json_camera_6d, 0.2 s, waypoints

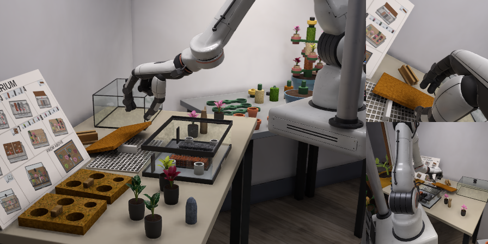R -132 -38 1437, -31 84 45, -82 -47 33, 41, tips 21 35 177, 34 97 178, 9 98 178, -14 57 94, -30 55 85. Base. Camera 526, 0 -95 -30
{"arm": {"position": [-0.132, -0.038, 1.437], "rotation": [-0.488, 0.265, -0.831, -0.817, -0.474, 0.329], "gripper": 0.041, "thumb": [0.021, 0.035, 0.177], "index": [0.034, 0.097, 0.178], "middle": [0.009, 0.098, 0.178], "ring": [-0.014, 0.057, 0.094], "little": [-0.030, 0.055, 0.085]}, "base": [0.000, 0.000, 0.000]}

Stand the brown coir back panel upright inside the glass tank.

{"arm": {"position": [-0.148, -0.019, 1.459], "rotation": [-0.370, 0.279, -0.886, -0.860, -0.464, 0.213], "gripper": 0.041, "thumb": [0.021, 0.036, 0.177], "index": [0.034, 0.097, 0.178], "middle": [0.009, 0.098, 0.178], "ring": [-0.014, 0.057, 0.094], "little": [-0.030, 0.055, 0.085]}, "base": [0.000, 0.000, 0.000]}
